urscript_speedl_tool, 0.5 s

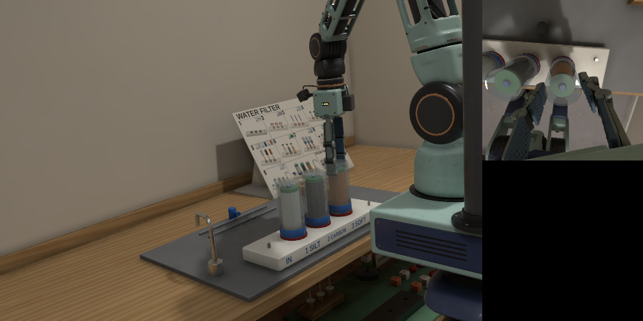R 198 320 1253, 0 100 0, 46 0 89, 57. Base. Camera 1353, -2 22 97, 99 11 0

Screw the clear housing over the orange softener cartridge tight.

speedl(in_tool([-0.002, 0.000, 0.001, 0.00, 0.00, 2.08]), a=5)
rq_move(158)
set_base([0.000, 0.000, 0.000])
